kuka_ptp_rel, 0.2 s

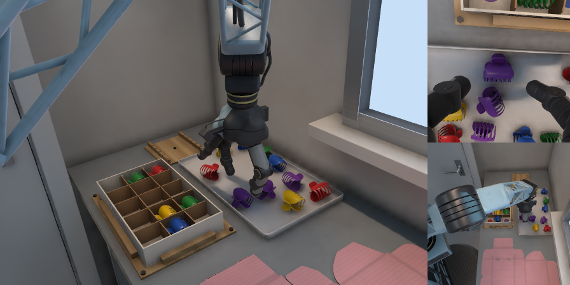R joints 47 44 50 110 -42 46 -36, 678 -90 81, 3 6 -100, 48 87 7, 69, tips 0 -47 176, 30 119 162, 0 45 178, -30 123 158. Torso joints 459. Base. Camera 47 -392 527, 77 45 -46, 47 -88 -8

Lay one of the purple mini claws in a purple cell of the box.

PTP_REL {A1 -0.43, A2 0.60, A3 -0.50, A4 -0.03, A5 -0.52, A6 -0.43, A7 -0.11}
GRIP(64.7)
SET_thumb({thumb_x 0.0, thumb_y 4.5, thumb_z 0.0})
SET_index({index_x 0.0, index_y 1.2, index_z -0.5})
SET_middle({middle_x 0.0, middle_y -3.8, middle_z 0.0})
SET_ring({ring_x 0.0, ring_y -1.0, ring_z 0.9})
